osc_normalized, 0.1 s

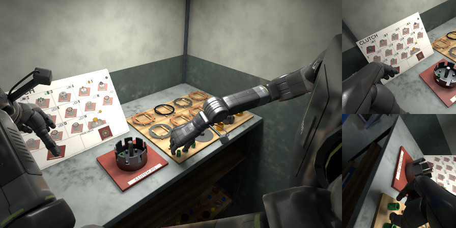R 410 -202 790, 29 -19 -94, 56 83 0, 16, tips 15 25 125, 15 69 126, 7 43 74, -10 40 66, -22 39 60. L 593 147 1014, -17 -30 -94, -87 49 0, 96, tips 15 12 123, 21 -106 124, 4 -106 125, -13 -107 122, -28 -104 102. Base. Camera 132 371 1349, 41 -74 -52, -87 -50 2

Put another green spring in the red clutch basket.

[0.000, 0.000, 0.000, 0.000, 0.000, 0.000, 0.84, 0.000, 0.009, 0.000, 0.000, -0.007, 0.000, 0.000, 0.000, 0.000, 0.000, 0.000, 0.000, 0.000, 0.000, 0.000, 0.000, 0.000, 0.000, 0.000, 0.000, 0.000, -1.00, 0.000, 0.000, 0.000, 0.000, 0.000, 0.000, 0.000, 0.000, 0.000, 0.000, 0.000, 0.000, 0.000, 0.000, 0.000, 0.000, 0.000, 0.000]
